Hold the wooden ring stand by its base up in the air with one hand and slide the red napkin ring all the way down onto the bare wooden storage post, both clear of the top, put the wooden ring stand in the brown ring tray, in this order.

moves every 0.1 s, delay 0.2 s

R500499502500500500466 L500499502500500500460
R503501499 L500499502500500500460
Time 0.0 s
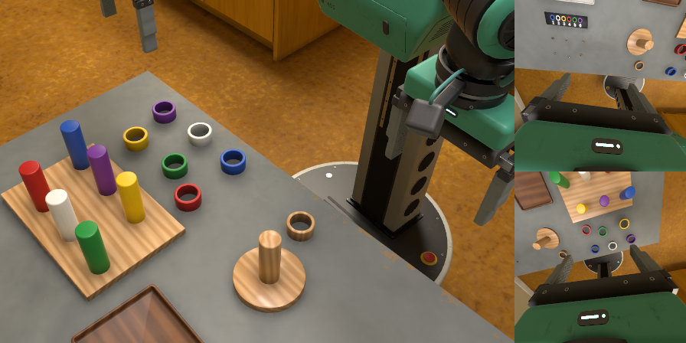C547 R450613432500600500439500579110e430571522 L546609351500600500438500579110e637552371

R507505495499499500500 L500500502500500501460
R513511488499498501500 L500501503501499502473
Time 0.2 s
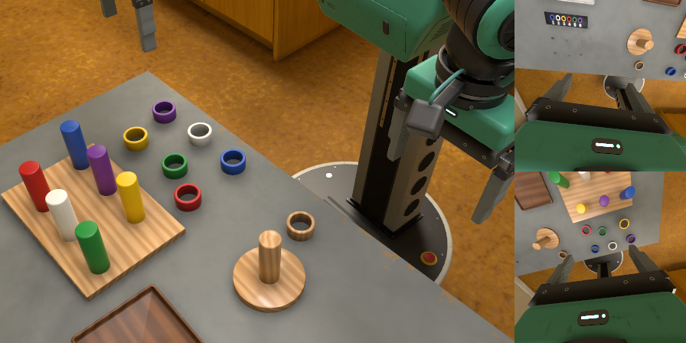C547 R451613432500600501439500579084e430571521 L546609351500600500438500579082e637552371

R519516481499498502500 L500502503501499502500
R525521474498497502500 L499502503501499502500
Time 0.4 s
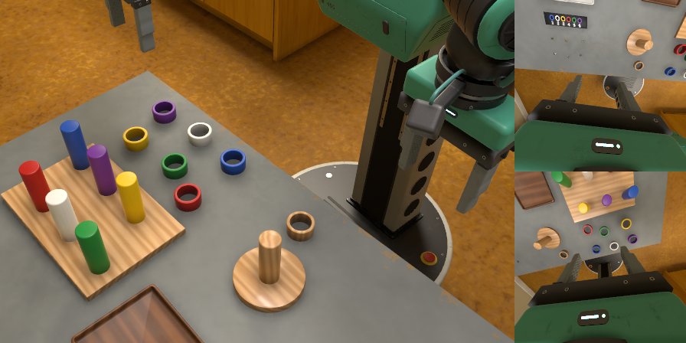C547 R453616429500600500438500578076e430572518 L546610352499600501438498578055e638553370

R528525471497497502500 L499503503502499503500
R530527469497497502500 L499503504502499503500
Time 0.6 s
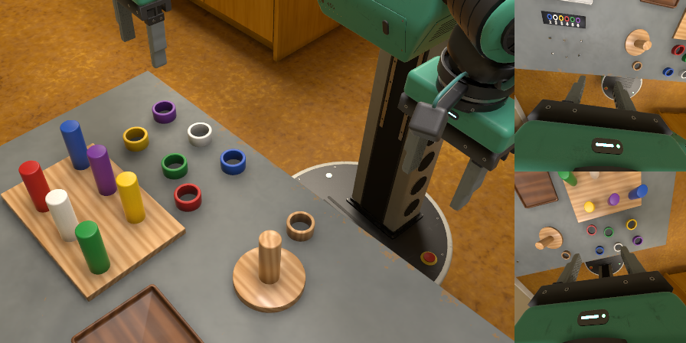C547 R459620423498600499436500577076e432574512 L546611352497600502437497578055e639554370

R531526468497496503500e515508464 L499504505502499504500
R530526469497496503500e517508465 L498504505502498504500
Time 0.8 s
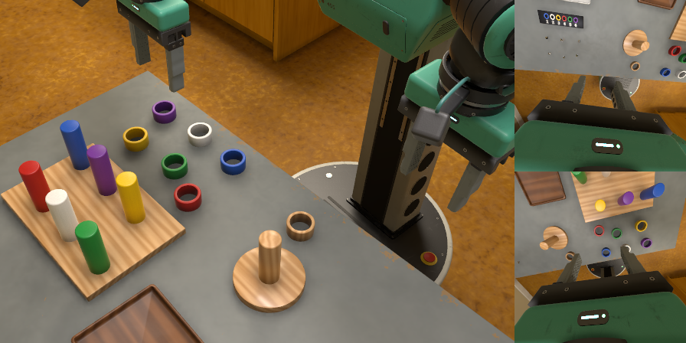C547 R465627415497600497435500576076e434576504 L545612352495600503437494577055e640556370

R531526468497496502500 L498505505503498504500
R530526468497496502500 L498506505503498504500
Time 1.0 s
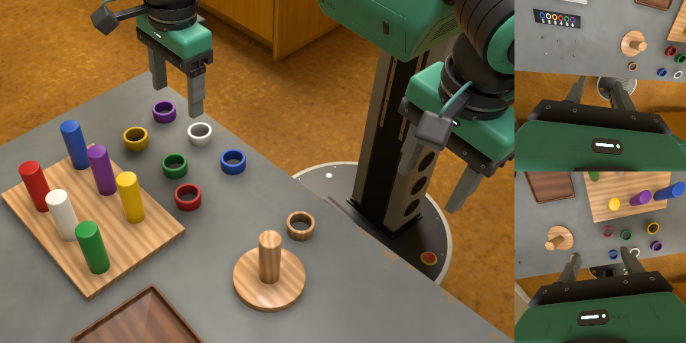C547 R472633408494600495432500574076e438577497 L545613353491600505436491576055e641558369

R530526469497496502500 L498505505502498504500
R531527468497496502500 L498504505502499504500
